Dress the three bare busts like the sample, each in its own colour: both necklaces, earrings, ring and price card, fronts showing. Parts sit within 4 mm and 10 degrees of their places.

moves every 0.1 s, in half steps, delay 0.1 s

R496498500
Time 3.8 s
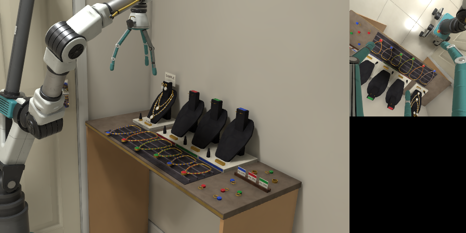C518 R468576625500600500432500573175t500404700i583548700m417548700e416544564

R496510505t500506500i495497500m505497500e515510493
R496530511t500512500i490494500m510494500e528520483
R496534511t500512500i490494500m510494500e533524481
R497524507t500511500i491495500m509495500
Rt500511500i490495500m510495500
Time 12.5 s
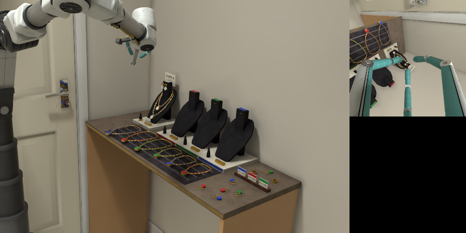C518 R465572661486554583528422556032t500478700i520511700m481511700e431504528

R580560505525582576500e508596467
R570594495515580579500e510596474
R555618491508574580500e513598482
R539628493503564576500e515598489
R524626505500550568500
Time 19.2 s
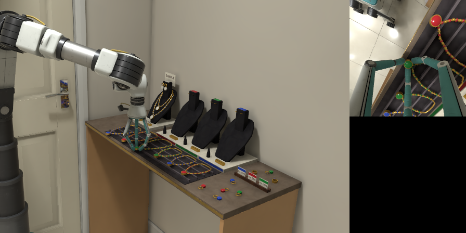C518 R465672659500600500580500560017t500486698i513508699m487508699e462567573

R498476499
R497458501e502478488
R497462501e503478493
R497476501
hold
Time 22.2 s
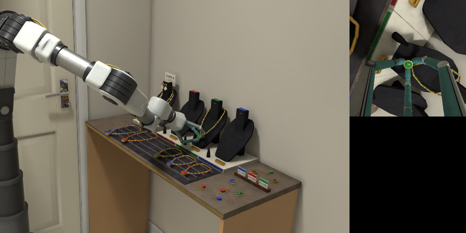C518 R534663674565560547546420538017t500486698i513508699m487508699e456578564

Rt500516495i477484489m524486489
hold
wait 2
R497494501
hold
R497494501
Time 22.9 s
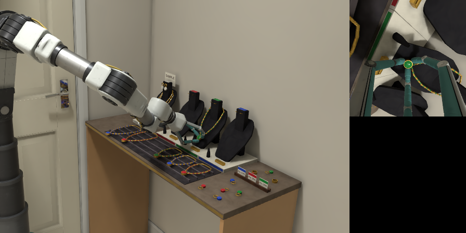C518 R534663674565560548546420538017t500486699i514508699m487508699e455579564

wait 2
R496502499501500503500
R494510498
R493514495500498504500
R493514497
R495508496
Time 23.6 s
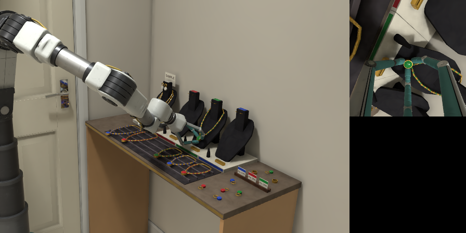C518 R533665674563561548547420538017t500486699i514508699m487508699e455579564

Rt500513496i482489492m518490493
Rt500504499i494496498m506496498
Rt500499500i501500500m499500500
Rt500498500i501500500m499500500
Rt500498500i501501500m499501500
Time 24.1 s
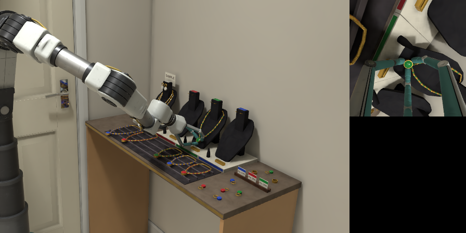C518 R533666673563561548548421538019t500485699i515508699m486508699e455580564

Rt500498500i501501500m498501500
Rt500495500i504502500m495503500
Rt500494501i503502500m495503500
Rt500494501m497502500
Rt500495501
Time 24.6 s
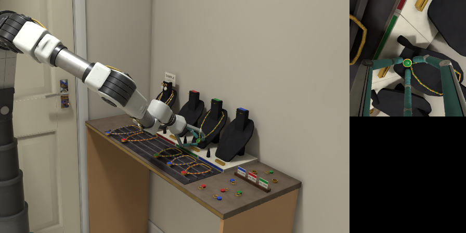C518 R533666673563561548548421538030t500480699i519511700m481511699e455580564

Rt500495501
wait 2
R481482488499500502500
R464466478499500504500
R452456473495500507500
R443460480491502514500t500502500
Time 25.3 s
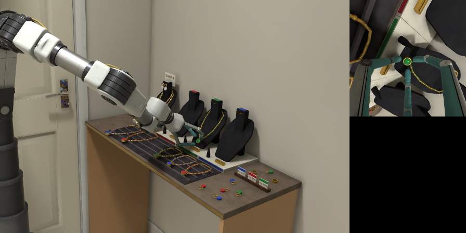C518 R530663671562562548549422538034t500474700i519511700m481512699e455578562

R422468498483502521500t500503500
R396474514479502528500
R370478525474500535500e521458523
R356480530472500539500e524464539
R350482535470500540500e525470552
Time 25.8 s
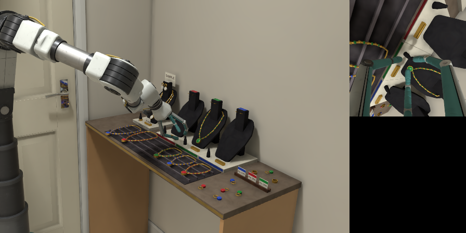C518 R509658671549578538562438547032t500477700i519511700m481512699e457569559

R349484537469500542500e524480565
R349486537469500542500e523488575
R349486537469500542500e522488583
R349488537470500540500e518492593
R353492538470502540500e514496597
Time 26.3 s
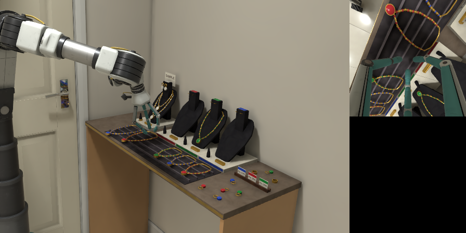C518 R475657677523596519576471557032t500477700i519511700m481512699e462564574

R368508533472502534500e507506593
R389524528476502529500
R425542516484500520500
R458550510491500512500
R482538502
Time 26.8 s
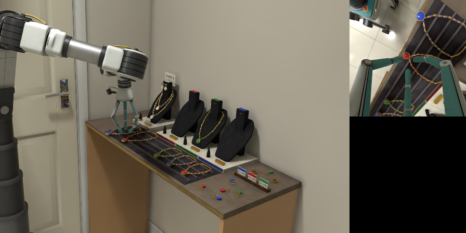C518 R450661682502600501580498560032t500477700i519511700m481512699e464566593

R492520499
hold
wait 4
R497498501
R497500501
hold
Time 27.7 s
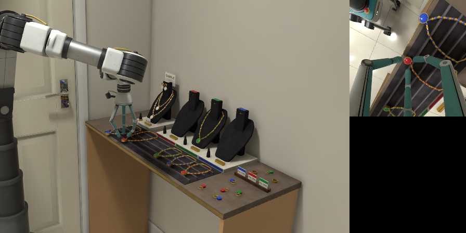C518 R448665682500600500580500560032t500477700i519511700m481512699e463569595

hold
hold
R496512499499500502500
R496526499
R496534499
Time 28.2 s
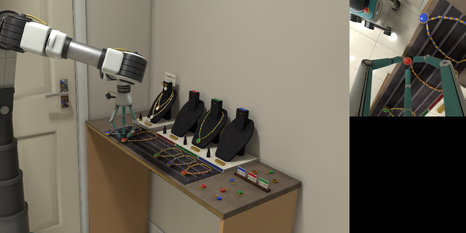C518 R448667682500600500580500560032t500477700i519511700m481512699e463569595

R496532499
hold
R497508501
R497500501
hold
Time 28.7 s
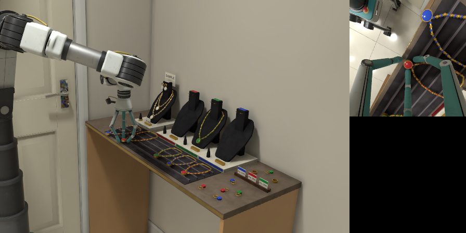C518 R448672682499600500580501560032t500477700i519511700m481512699e462572595

hold
Rt500504500i497498500m502498500
Rt500506500i495497500m507495500
Rt500506500m504497500
Rt500506500i495497500m504498500
Rt500503499i497499499m502499499
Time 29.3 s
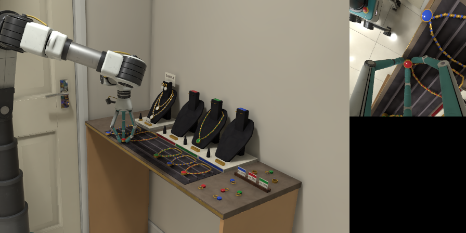C518 R448672682499600500580501560021t500483700i515509700m485508700e462572596

Rt500509497i489494496m512494496
Rt500515493i480488491m521488491
Rt500519492i476486489m525486489
Rt500518493i476486489
Rt500511497i483490493m516490494
R498494499
R498476499
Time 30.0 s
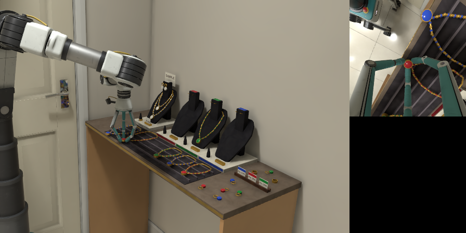C518 R448672682499600500580501560017t500486698i514508699m487508699e462572595

R497460501t500512496m516491494
R497462501
hold
R498490499
Re503492499
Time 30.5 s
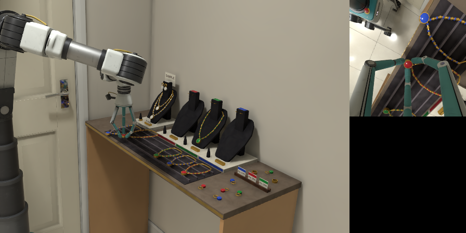C518 R448667682499600500580501560017t500486699i514508699m487508699e463570595

hold
hold
hold
R507478503506498490500
R522458504515498478500
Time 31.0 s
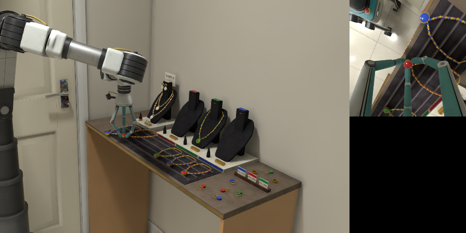C518 R448667682499600500580501560017t500486699i514508699m487508699e463569595

R554444510524498464500
R583442517532498455500
R608444524537498448500t500511497i484489493m517491493
R620446527538496446500t500513496i481487492m520490492e495500436
R625448526538496444500t500515495i479486491m522489491e492504441
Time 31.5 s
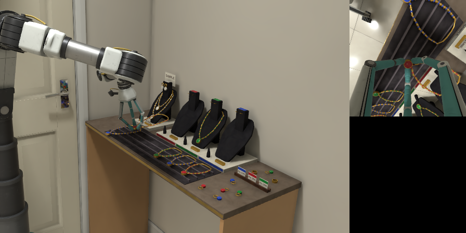C518 R463656686524595518576470558017t500486699i514508699m487508699e463567586

R626450529538496446500t500517494i476485489m524487489e491510451
R619456535533498453500e492514471
R613464541526498461500e495514492
R602480552517498472500m523487490e498514516
R593498559512500481500e499520536
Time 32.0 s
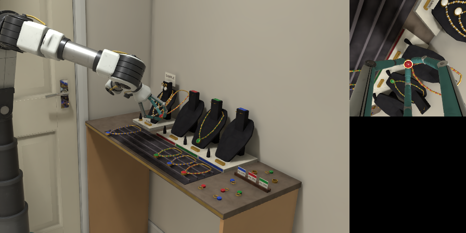C518 R493645695555573540557432547017t500486699i514508699m488508699e462569578

R576522555509500486500t500514496i479488491m519489492e497528542
R556544543509500488500t500512496i481489492m517490493e492538538
R533562525509500488500t500514496i479488491m519489492e486548527
R515572512508500490500t500516494i477486489m522488490e483552517
R500572504507500492500t500511497i483489493m516491494e480552512
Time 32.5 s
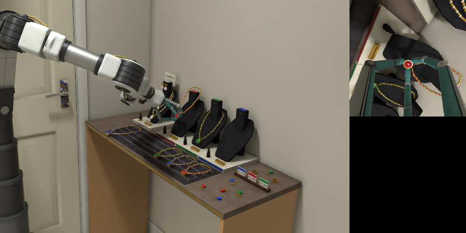C518 R510651706562564545548423541017t500486699i514508699m487507699e461575587

R496564499505500493500e482544508
R494540500
R496518499t500512496i483490493
R496502500
hold
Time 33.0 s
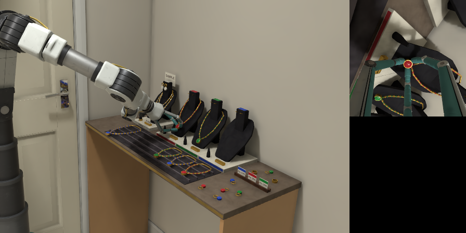C518 R510663706565559547545420539017t500485699i514507699m487507699e458583589

hold
R496504499501500503500
R497512497
R495516496501500503500
R493514495501500503500
R494508498
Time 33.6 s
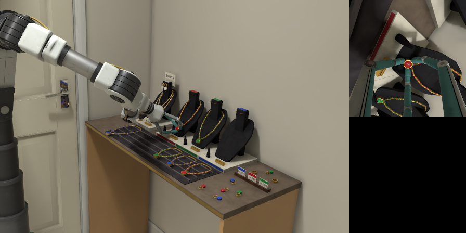C518 R510665706564560548546420538017t500486699i514508699m487508699e457584589

R496504499t500508498i487492495m513493495
Rt500503499i496497498m504498498
Rt500499500i501500500m499500500
Rt500498500i501500500m499500500
Rt500497500i501500500m499500500
Rt500497500i502501500m498501500
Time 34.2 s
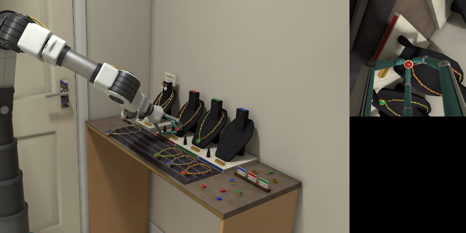C518 R509666705563561548547420538021t500485698i516509699m486509699e457585588

Rt500494501i504502500m495502500
Rt500493501i505502500m494503500
Rt500492501i504502500m494502500
Rt500493501i501501500m498501500
Rt500494502i499500500m501500500
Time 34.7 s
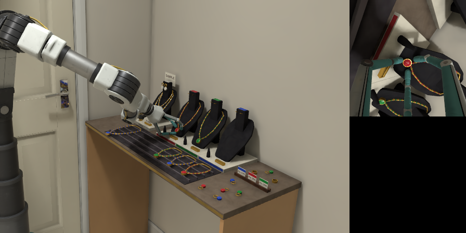C518 R509666705564561548547420538032t500480698i520512699m479512699e457585588

Rt500494502
Rt500494502
Rt500494502
Rt500494502
hold
R496498499t500493502
R483486489499500502500
R466472476499500504500
R455462472495500507500
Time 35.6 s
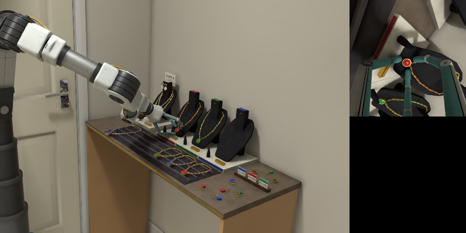C518 R508665705563561548547421538034t500475701i519511699m481512699e457584588

R445460477491500514500t500501499e515462478
R423466490483500521500t500505499e518458498
R398472498478500530500e518458515
R375476503474502535500t500504499e516464532
R359480506471502538500e514468548
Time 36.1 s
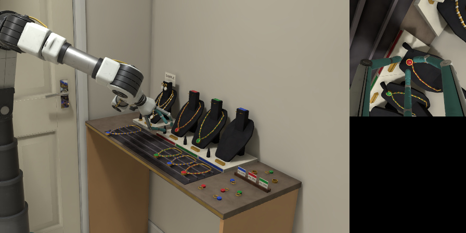C518 R495659701555572543556430544033t500476700i519511699m481512699e460577584

R353482510470500540500e511472560
R353484510469500542500e507476565
R353484510469500542500e503482572
R352484512469502542500e499486575
R354488513469502542500e495490581
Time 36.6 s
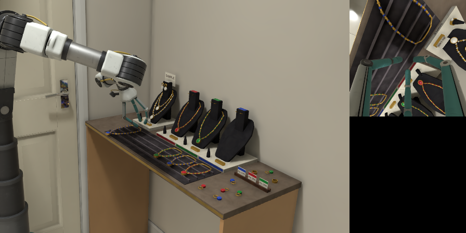C518 R462657701531592524573460556032t500478699i519511699m481512699e462572597

R356494512470502540500e491494580
R372510509474500535500
R395526507478500530500
R430542503486500520500
R461550502491502512500
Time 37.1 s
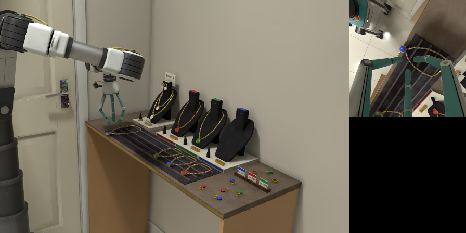C518 R432659702505600504580494560032t500478699i519511699m481512699e459572614

R483538500
hold
hold
hold
hold
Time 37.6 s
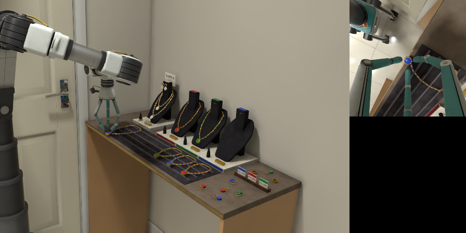C518 R427666701500600500580500560032t500478699i519511699m481512699e457576617

R498514499500498500500
R498528499
R498536499
R497532501
R497520501
hold
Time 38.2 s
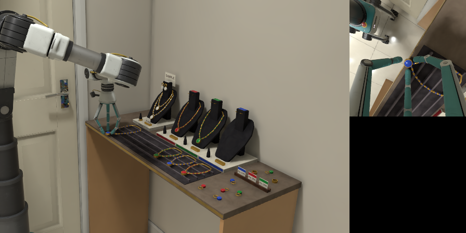C518 R427671701500600500580500560032t500478699i519511699m481512699e456579617

hold
hold
Rt500502500i498499500m501499500
Rt500508500i493496500m506496500
Rt500501500i498499500m501499500
Rt500507498i491494497m509494497
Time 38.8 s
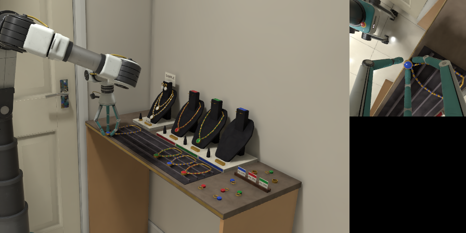C518 R427672701500600500580500560023t500483699i515509699m484510699e456579617

Rt500503500i498498500m502499500
Ri497498501m503499501
Rt500503499i495497499m505498499
Rt500510496i485491494m515491494
Rt500517493i477487489m523486489
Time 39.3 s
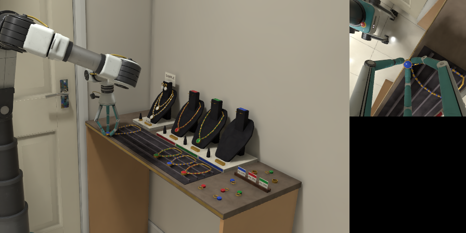C518 R427672701500600500580500560019t500484699i513508700m486509699e456579617

Rm522487490
hold
Rt500515494
R498494499
R497476501
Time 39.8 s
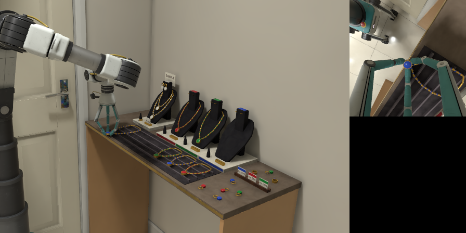C518 R427672701500600500580500560017t500485698i512507699m487508699e456579617

R497458501e509476499
R497462501
hold
R498492499
hold
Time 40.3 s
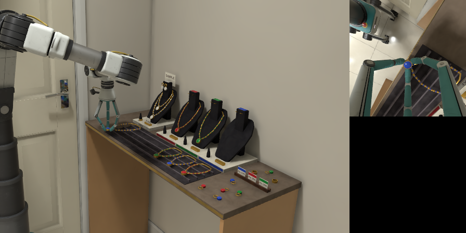C518 R427667701500600500580500560017t500485697i512507699m487508699e457576617

hold
R505482493501500496500
R516468485505500491500
R545458466509500486500
R573460444513502483500
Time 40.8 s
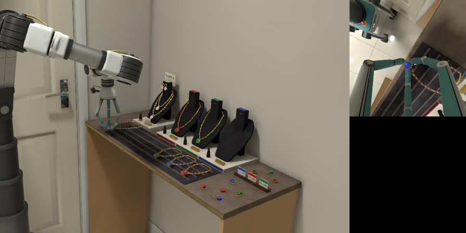C518 R429664700502600502580497560017t500485697i512507699m487508699e458575615

R599466426514502480500e526468386
R611470416515502478500t500514496i478489490m522486490e521468371
R619474413515500478500e513468366
R619478413515500478500e503472364
R620480411515502478500e494472365
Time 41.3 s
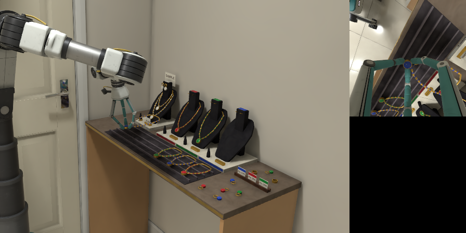C518 R453657685517598513578479558017t500485698i512507698m486508699e463569592

R620480411515502478500e485472366
R622480412515500478500e478470372
R622480412515500478500
R622482412515500478500
R622482412515502478500
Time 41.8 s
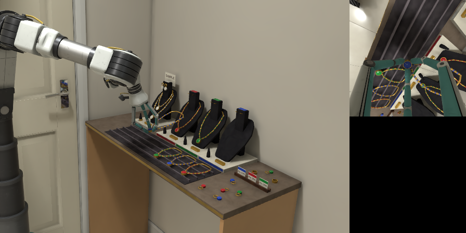C518 R482653666532592524574460554017t500485698i512507698m486508699e460563564

R622482412517502479500
R621480413517502479500
R622480412517500479500
R623480414515500478500
R625480415515500478500
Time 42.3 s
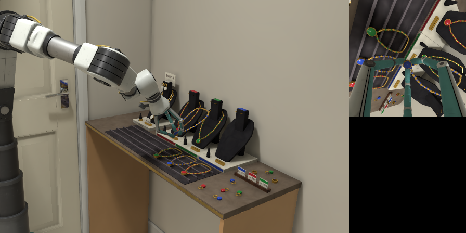C518 R510649648546582534567443548017t500485698i512507698m486507699e452558543

R625480419515502478500
R620482426515502478500
R613482440513500482500
R595484465509500486500e507498509
R577486495507500492500e518506526
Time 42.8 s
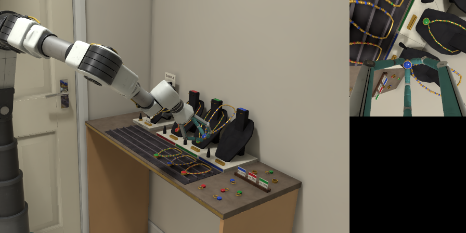C518 R538645633557571542558429541017t500485698i512507698m486507699e447555535

R573492528505500491500
R574504548505500491500
R568524552506502490500
R554544544509502488500t500514496i479488491m523487489
R532562527509500488500
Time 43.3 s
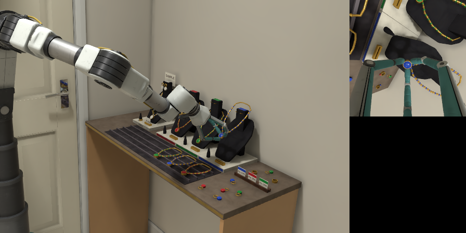C518 R555647640561565545553424537017t500485698i511507698m486507699e453559545

R512572513506500490500
R499572502505500491500
R494564498
R495542496
hold
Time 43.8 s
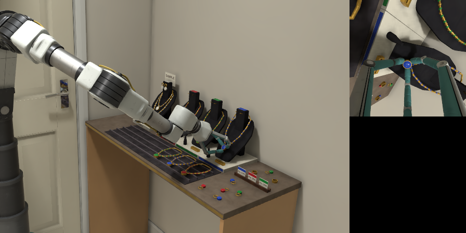C518 R558662642565559548549420534017t500484698i512506698m487507698e451577551

hold
R497496501501500498500
hold
R496496500
hold
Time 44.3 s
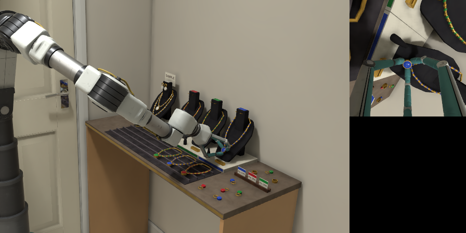C518 R558663642565559548548419533017t500484698i512506698m487507698e450580552

hold
R496500500499500502500
R494506498499500504500
R494510498499500504500
R493510495i478490490
hold
